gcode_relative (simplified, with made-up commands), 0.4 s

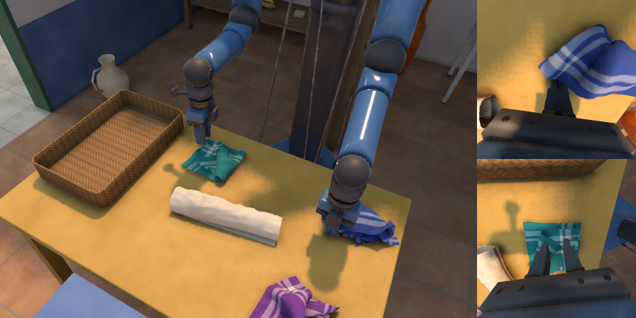R 504 -168 75, 1 2 -100, -99 -17 -1, 28. L 588 272 16, 1 1 -100, 0 100 1, 2. Base. Camera 1155 291 810, -61 -32 -72, -48 88 2

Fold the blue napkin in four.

T1 G91 G1 X-10.2 Y14.5 Z19.1 A6.5 B-1.5 C-4.4 S33.3
T2 G91 G1 X-1.7 Y-9.2 Z46.5 A-0.4 B-5.0 C0.0 S0.3
